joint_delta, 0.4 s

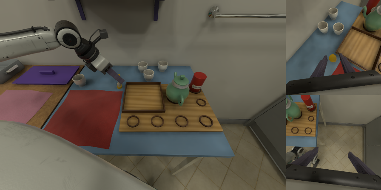R joints 126 77 -96 118 105 -99 26, 395 -338 959, 24 7 -97, 30 -95 0, 128. L joints 108 80 -104 118 88 -63 12, 485 321 845, 44 -22 -87, -44 -90 0, 51. Torso joints 219. Base. Camera 142 32 1187, 62 27 -74, 41 -91 0

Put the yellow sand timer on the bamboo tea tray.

L500499500499500499500469 B500500500
